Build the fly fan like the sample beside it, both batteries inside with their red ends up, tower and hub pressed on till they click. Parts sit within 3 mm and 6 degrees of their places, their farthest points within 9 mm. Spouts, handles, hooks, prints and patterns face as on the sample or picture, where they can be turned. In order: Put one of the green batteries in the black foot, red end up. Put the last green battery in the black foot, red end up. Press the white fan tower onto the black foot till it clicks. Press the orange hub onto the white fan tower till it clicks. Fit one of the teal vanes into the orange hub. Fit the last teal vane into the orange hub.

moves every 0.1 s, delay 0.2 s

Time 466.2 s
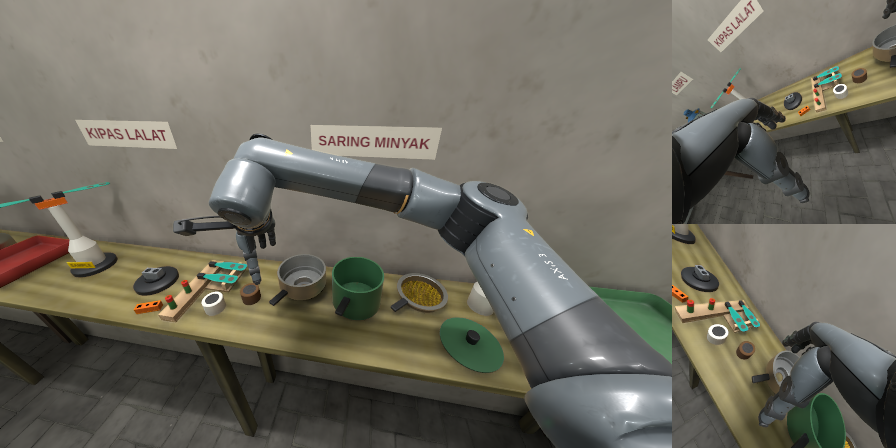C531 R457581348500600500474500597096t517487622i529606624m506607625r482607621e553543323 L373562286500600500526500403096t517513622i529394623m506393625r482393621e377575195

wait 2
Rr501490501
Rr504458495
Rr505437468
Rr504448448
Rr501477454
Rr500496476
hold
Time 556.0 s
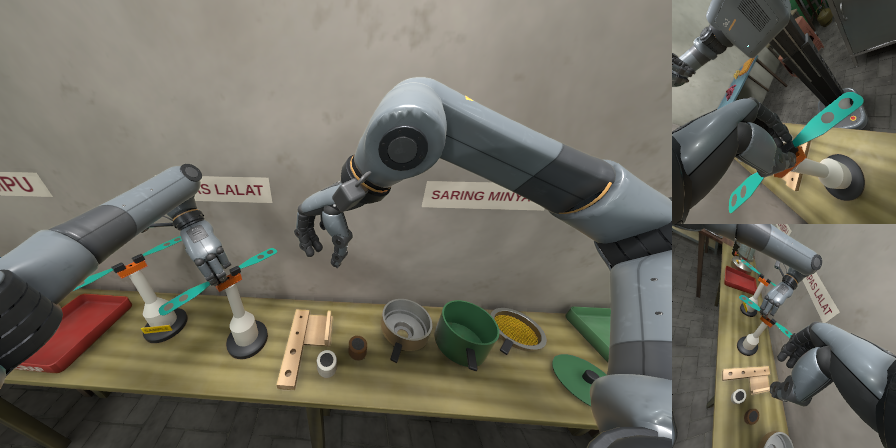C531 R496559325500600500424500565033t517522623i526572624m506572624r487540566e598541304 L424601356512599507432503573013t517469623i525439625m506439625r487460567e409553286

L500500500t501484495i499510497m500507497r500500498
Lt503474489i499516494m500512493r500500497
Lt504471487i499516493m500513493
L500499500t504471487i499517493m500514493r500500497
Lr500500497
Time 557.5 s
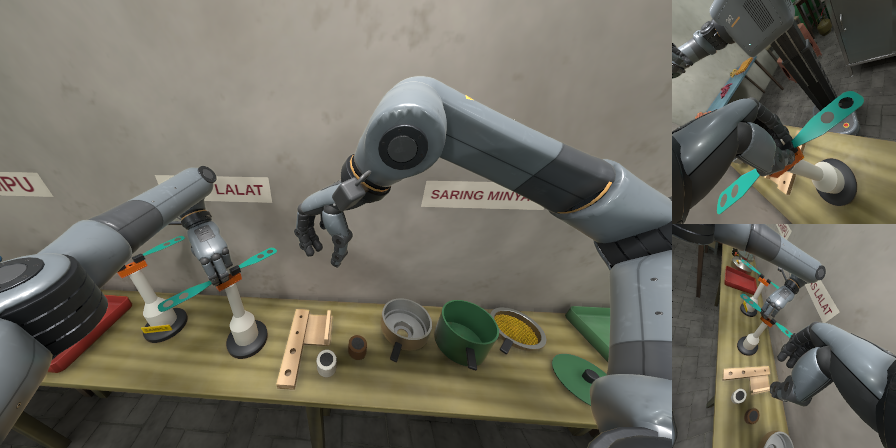C531 R495558325500600500424500565033t517522623i526572624m506572624r487540566e597540305 L425602357506600500431504573008t516466623i525441624m506442624r487458557e419551292

L499503501e505498502
L499500501e506495502
L500500501e505496501
hold
hold
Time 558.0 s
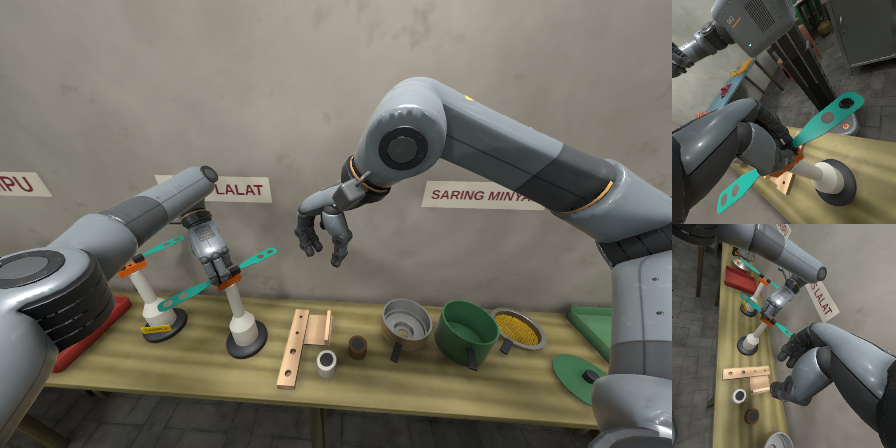C531 R496559325500600500424500565033t517522623i526572624m506572624r487540566e598540304 L425602356506600499431505573008t517466623i525441625m506441624r487458557e422550292

hold
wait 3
Lt502485495i499509497m500507497
L500501500t500499500i500501500m500501500
Lt500501500i500499500m500499500
Lt500501500i500498500m500498500
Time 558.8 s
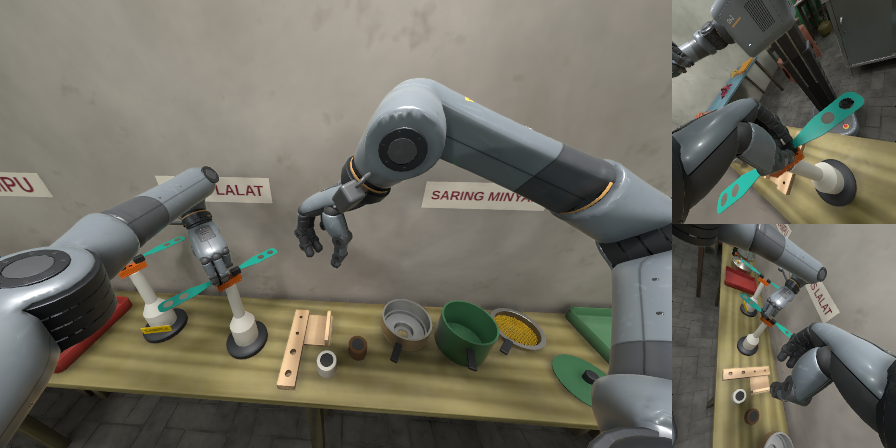C531 R496559325500600500424500565033t517522623i526572624m506572624r487540566e598541304 L425603356506600499431505573009t517466623i525441625m506441624r487458557e423550293

Lt500501500i500498500m500498500
L500499500t500502500i500497500m500497500
L500492500t500509500i501491500m500492500r500501503e509494502
L500483499500499500500t500514500i501487500m500487500r500501505e509487501
L501477497500496500500t500517500i502484500m500483500r500502506
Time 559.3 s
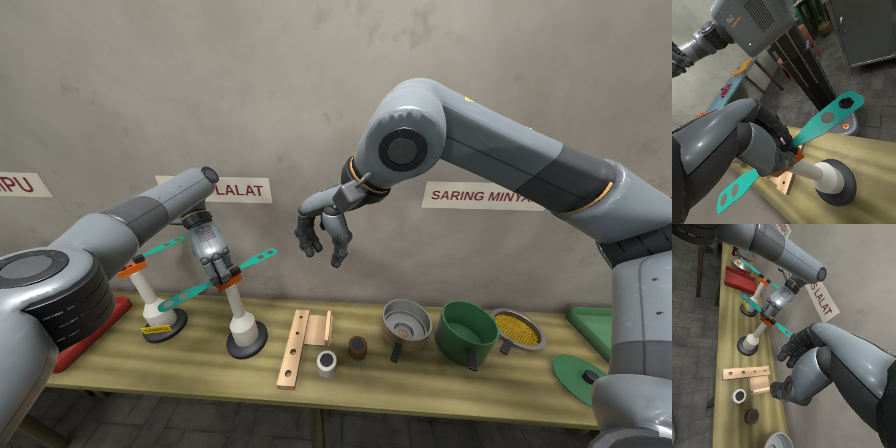C531 R496559325500600500424500565033t517522623i526572624m506572624r487540566e598541304 L425603356506600499431505573014t516469623i525438625m506438624r487458557e423550292

L500476494500491500500t500516500i501485500m500483500r500501506
L499479488500486500500m500489500e456475475
L500482482500483500500r500500503e449478468
L501484479500482499500e452485465
L503486478500482499500e457492464
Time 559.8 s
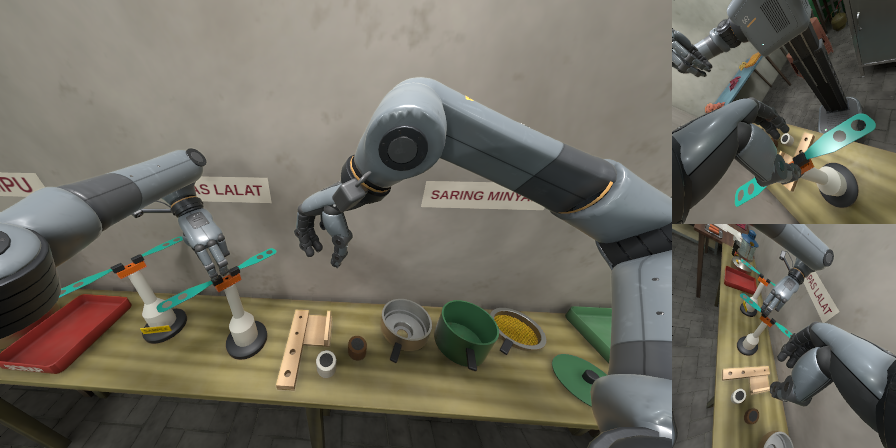C531 R495559325500600500424500565033t517522623i526572624m506572624r487540566e597540304 L425592354505600500423504563056t516490623i527417625m506416624r487460565e413538286

L504488477500482500500e462495462
L504488476500483500500e468495463
L503489477500485499500
L502490479500488499500
L501491484500492499500
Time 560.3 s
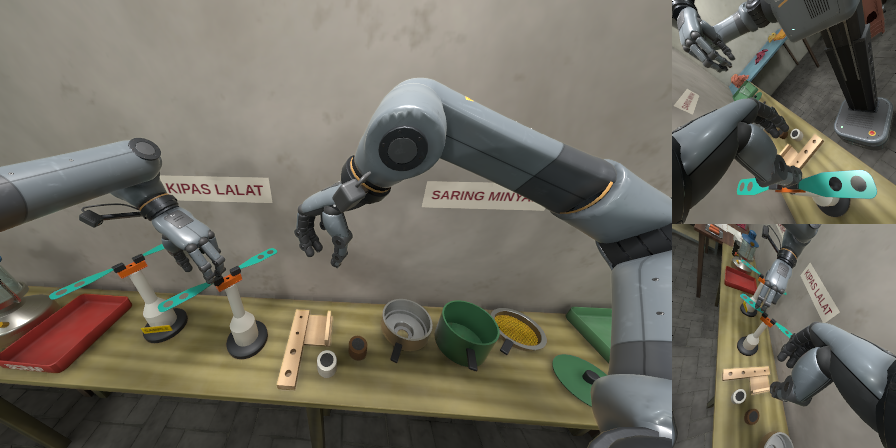C531 R496559325500600500424500565033t517522623i526572624m506572624r487540566e598541304 L427584342505600502406504534060t516492623i527416625m506415624r487460567e391533266

L501493489500495500500
L502496495
hold
hold
hold
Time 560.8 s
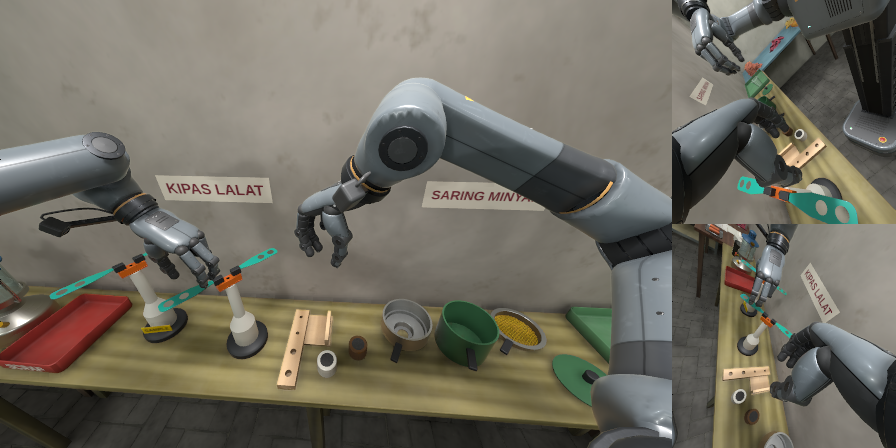C531 R496559325500600500424500565033t517522623i526572624m506572624r487540566e598541304 L428580334505600503402504520060t516492623i527416625m506415624r487460567e385530256

hold
hold
hold
hold
hold
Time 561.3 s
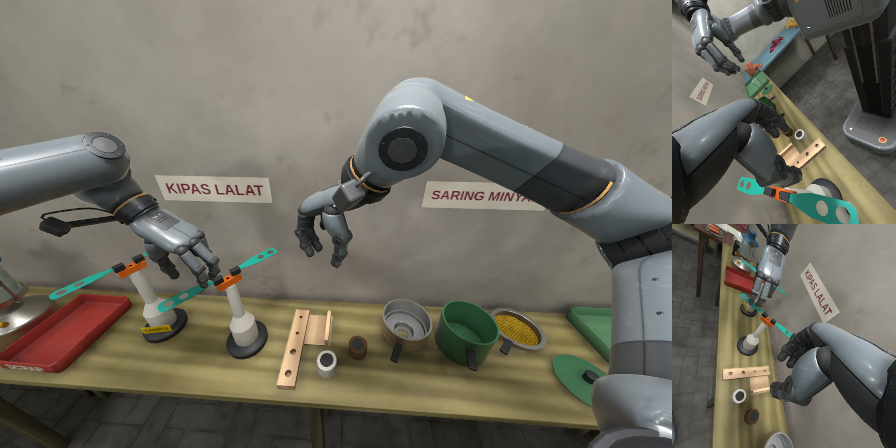C531 R496559325500600500424500565033t517522623i526572624m506572624r487540566e598541304 L428580334505600503402504520060t516492623i527416625m506415624r487460567e385530256

hold
hold
hold
hold
hold
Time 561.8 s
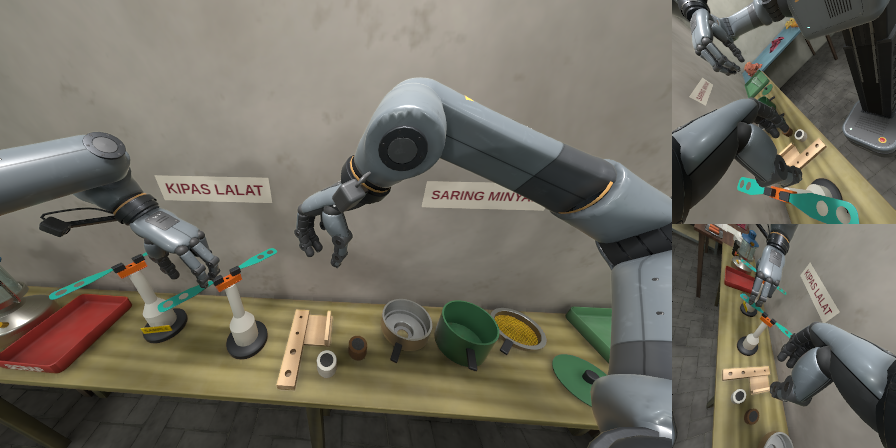C531 R496559325500600500424500565033t517522623i526572624m506572624r487540566e598541304 L428580334505600503402504520060t516492623i527416625m506415624r487460567e385530256

done
